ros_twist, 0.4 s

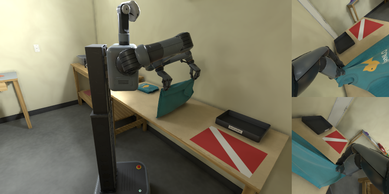R 346 92 1062, 0 0 -100, 63 -78 1, 0, tips 16 35 124, 24 50 125, 6 51 126, -13 48 121. L 650 335 1065, 0 0 -100, -63 78 0, 0, tips 16 -34 125, 24 -51 125, 6 -50 126, -13 -48 121. Base. Camera 91 -953 1448, 9 91 -40, 100 -9 2

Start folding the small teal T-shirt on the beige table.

right_twist: {linear: {x: 0.000, y: 0.000, z: 0.000}, angular: {x: 0.00, y: 0.00, z: 0.00}}
right_gripper: {position: 0.000}
right_thumb: {thumb_x: 0.000, thumb_y: 0.000, thumb_z: 0.000}
right_index: {index_x: 0.000, index_y: 0.000, index_z: 0.000}
right_middle: {middle_x: 0.000, middle_y: 0.000, middle_z: 0.000}
right_ring: {ring_x: 0.000, ring_y: 0.000, ring_z: 0.000}
left_twist: {linear: {x: 0.000, y: -0.001, z: 0.001}, angular: {x: 0.00, y: 0.00, z: 0.00}}
left_gripper: {position: 0.000}
left_thumb: {thumb_x: 0.000, thumb_y: 0.000, thumb_z: 0.000}
left_index: {index_x: 0.000, index_y: 0.000, index_z: 0.000}
left_middle: {middle_x: 0.000, middle_y: 0.000, middle_z: 0.000}
left_ring: {ring_x: 0.000, ring_y: 0.000, ring_z: 0.000}
cmd_vel: {linear: {x: 0.000, y: 0.000}, angular: {z: 0.000}}
